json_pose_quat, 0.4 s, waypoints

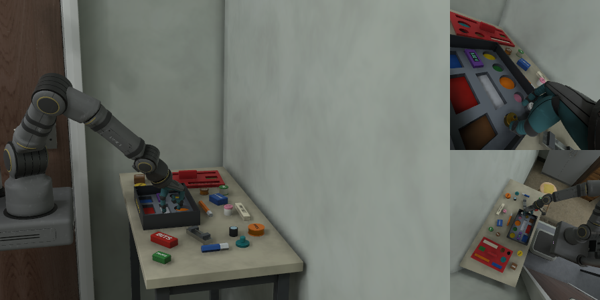R 469 -23 53, -8 15 -98, 94 35 -2, 23, tips 14 14 105, 13 64 105, 5 36 57. Base. Camera 222 -1632 703, 24 93 -28, 97 -24 1
{"arm": {"position": [0.469, -0.023, 0.053], "rotation": [0.077, -0.570, -0.817, -0.039], "gripper": 0.023, "thumb": [0.014, 0.014, 0.105], "index": [0.013, 0.064, 0.105], "middle": [0.005, 0.036, 0.057]}, "base": [0.000, 0.000, 0.000]}

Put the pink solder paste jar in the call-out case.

{"arm": {"position": [0.626, 0.008, 0.075], "rotation": [0.011, -0.513, -0.858, -0.005], "gripper": 0.025, "thumb": [0.013, 0.014, 0.105], "index": [0.013, 0.065, 0.105], "middle": [0.005, 0.037, 0.062]}}
